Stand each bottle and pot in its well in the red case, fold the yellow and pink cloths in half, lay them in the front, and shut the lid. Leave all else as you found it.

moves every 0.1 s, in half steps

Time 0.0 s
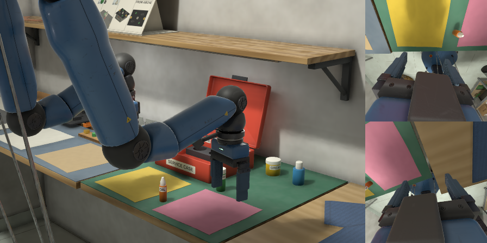C514 R531629568500600500552500415094e474581512 L460619639500600500552500415094e403586589

R500500500500500500460 L500500500500500500460
R485496493503498497460 L493496486503504497460
R462490483505498494460 L483488467505508491460
R438486471506496490460 L472482447506512487500
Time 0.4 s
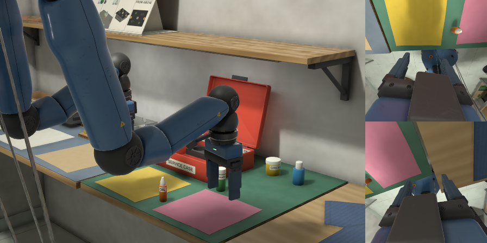C514 R526628566503600502553500415070e470582509 L458618634504600502549500413075e399587585

R422482462510494485500 L461476432507516482460
R414482459511494483500 L459474428508518481472
R412482459510494485500 L462476431508516481500
R415482461512494486500 L471482444507514485500
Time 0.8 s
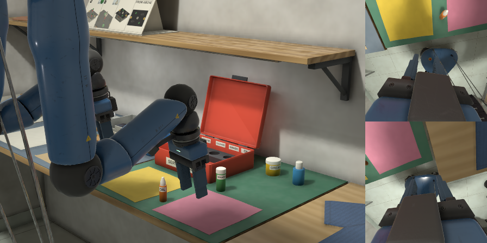C514 R507624557515598511557500418052e453587492 L449613619519598507538500407039e381585571

R417482461512494486500 L480488462505510491500
R417482461510494485500 L490494478502506494500
R415482461510494485500 L497498492
R416484463512492486500
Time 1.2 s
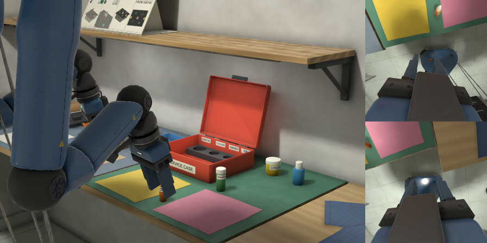C514 R488620548526595520561500421052e440584469 L447611615523597509534500406039e373583566

R422484465512494486500 L500500500
R438486471509496489500
R454490480506496492500
R473494488
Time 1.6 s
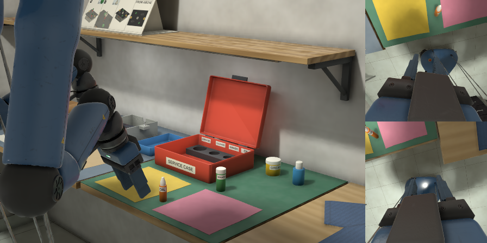C514 R476617543532591527564500423052e443577450 L447611615523597509534500406039e373583566

hold
R499500502500500500500
hold
hold
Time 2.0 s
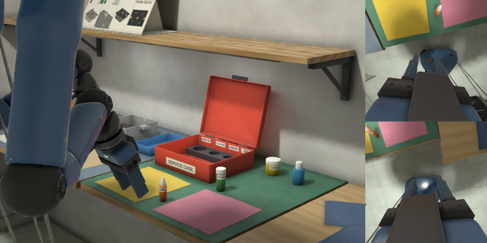C514 R475617542532591527564500423052e444577448 L447611615523597508534500406039e373583566

B502502500
B507509501
B515517503
B523526505
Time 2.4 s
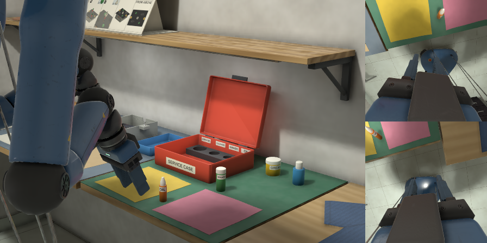C514 R476617548532590528565501424052e445577453 L447611620523597509534501406039e374583570

B529533506
B534539506
R500500506 B538543507
B540546508
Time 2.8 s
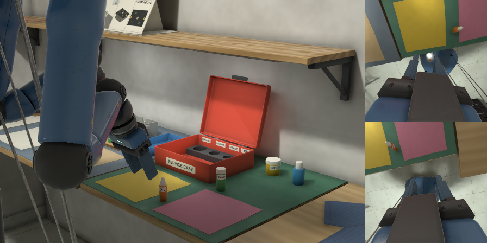C514 R480617574532591528566500425052e450577476 L449611646522597509536500407039e377583591

B541547508
B540546508
B539544508
B536541507
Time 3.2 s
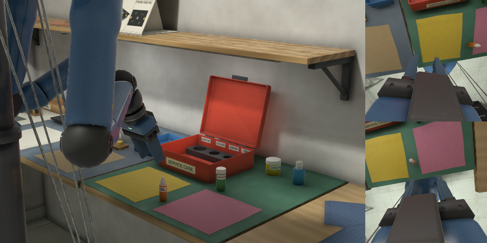C514 R482617599531591528568500426052e456577503 L451612670522597509538500408039e380583617

B532537506
B527531505
B521523504
B513515502
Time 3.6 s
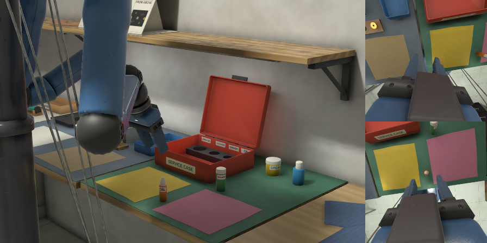C514 R484617620530591529569500428052e459577523 L451612691522597509540500408039e381583636

B505507501
hold
hold
hold
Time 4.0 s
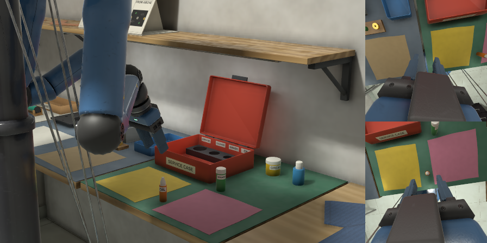C514 R484617620530591529569500428052e459577525 L451611691522597510540500408039e381583638

hold
hold
hold
hold
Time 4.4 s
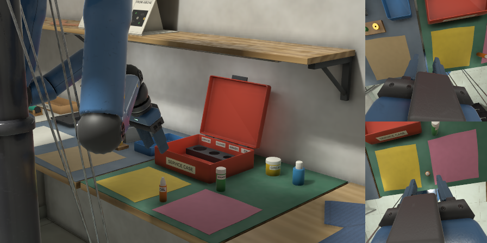C514 R484617621530591529569500428052e459577525 L451612692522597510540500408039e381583638

hold
hold
hold
R500506500e500508500 L500508500e500508500
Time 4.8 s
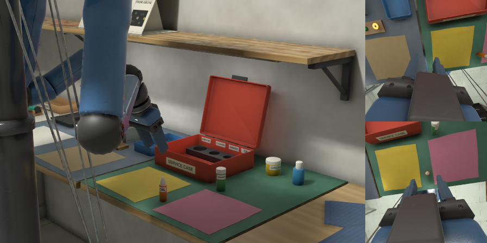C514 R484617620530591529569500428052e459577525 L451611691522597510540500408039e381583638

R500522503e500522500 L500522503e500522500
R501536501e500536500 L500536500e500534500
R500546500e500540500 L500546500e499540499
R499552499e500540497 L500550500e497540497
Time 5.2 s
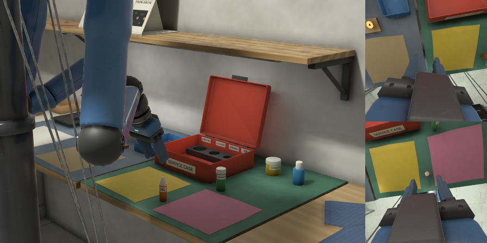C514 R484624621530591529569500428052e459583525 L451619692522597510540500408039e381590637

R499546499e501540499 L500544500e499540499
R500540500e500540500 L500540500e500540500
R500538500e499540501 L500538500e500540500
R500532500e499540501 L500532500e501540501
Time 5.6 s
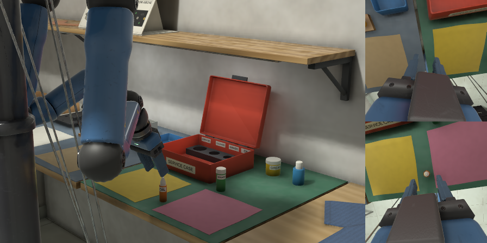C514 R484634621530591529569500428052e459592525 L451629692522597510540500408039e381598637

R500518500e500536503 L500520500e504536504
hold
R500500500
hold
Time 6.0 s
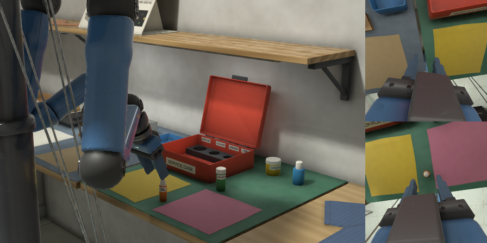C514 R484636621530591529569500428052e459597525 L451631692522597510540500408039e381603638

hold
hold
R507520504
R513542510
